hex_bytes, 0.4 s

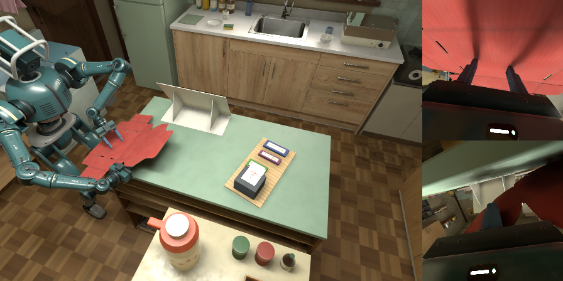R -405 1021 788, 53 15 84, -85 -1 53, 0. L -560 1059 954, 52 74 -44, 66 -2 75, 63. Base. Camera 1945, 0 74 67, 100 1 0

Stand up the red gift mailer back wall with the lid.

800800800800800800FFF86580287280680081E749800800800
